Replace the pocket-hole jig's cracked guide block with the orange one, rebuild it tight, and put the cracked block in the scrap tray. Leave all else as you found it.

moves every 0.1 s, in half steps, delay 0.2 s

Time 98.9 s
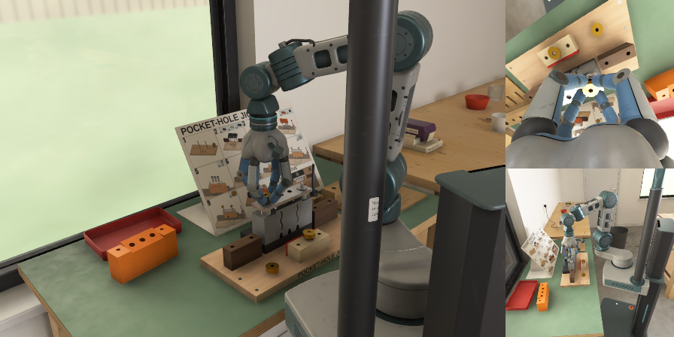C523 R505619499501600500405501532024t500482657i519500656m500526657r478500659e564532467

R486500501500380502500i490499495m498488495
R484500501500380502500i489499495m498488495r521499490
R485500499498380502500i489499495m498488495r521499490
R485500497498380502500i489499495m498488495r521499490
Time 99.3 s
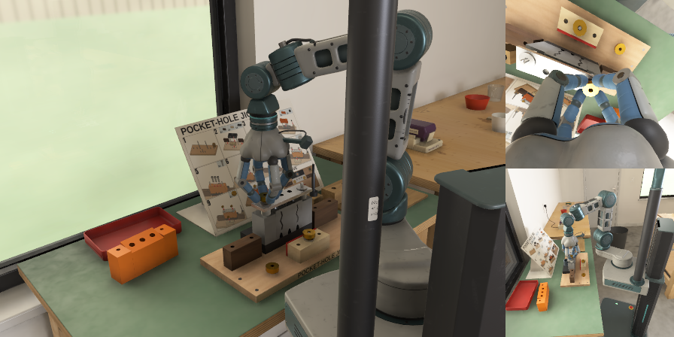C523 R505619500501600500414501449024t500482657i519500656m500526657r478500659e565532468

R487500495500380502500i489499495m498488495r521499490
R486500493500380502500i488499495m498488495r520499490
R488500492498380502500i488499495m498488495r520499490
R490498492498382502500t499510495i488499494m498488495r520499490
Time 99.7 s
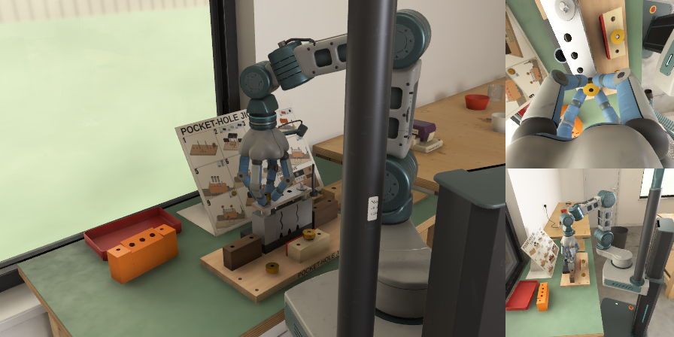C523 R504619501501600501483501401025t500482657i520500656m500526657r479500659e565532470

R492498491500392500500i487499494m498487495r519499491
R496496491500408500500i486499493m498487494r518499491
R499496494498444500500i485499493m498486494r517499491
Ri484499493m498486495r517499492
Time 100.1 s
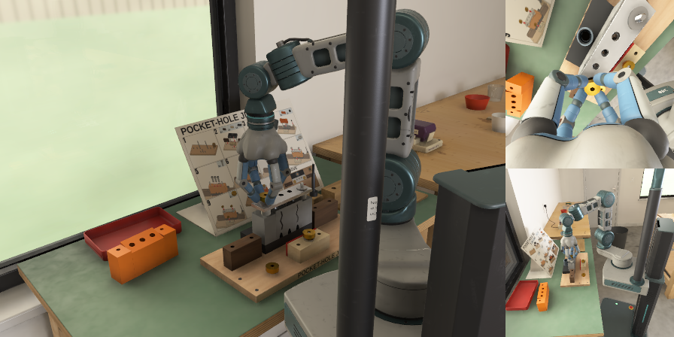C523 R503618500501600501558500418024t500483657i523500657m500527657r482500658e565532470

Ri484499493m499486494r516499492
Ri484499493m499486494r516499492
R501498496t500508496i484499493m499486494r516499492
R501490496500500500500i484499492m499486494r516499492
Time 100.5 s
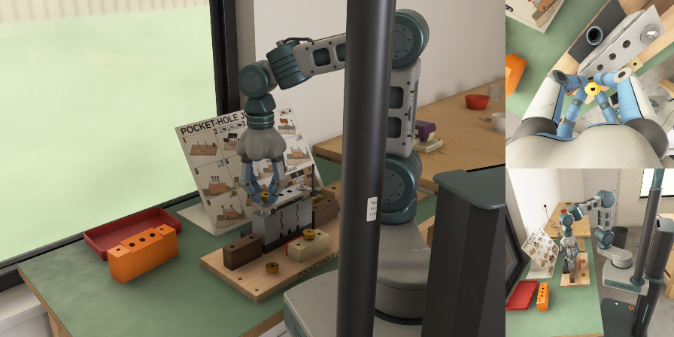C523 R503618500500600500565500424024t500484656i523500657m500527657r482500658e565532470

R500482492500506500500i484499492m499486494r515499492
R498478480500530500500i484499492r515499492
R492482463500560500500i483499492r515499492
R485496436500588500500i484499492r515499492
